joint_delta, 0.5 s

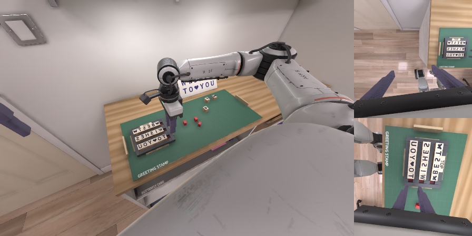R joints 90 51 -93 113 -91 87 -16, 419 -214 72, 0 0 -100, 98 -20 0, 32. L joints 124 41 -98 94 -63 102 -125, 440 199 297, 0 0 -100, 0 -100 0, 128. Torso joints 324. Base. Camera 135 -46 492, 55 -39 -74, -58 -82 0

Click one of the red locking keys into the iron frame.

R501620478455495482405500 B500500500
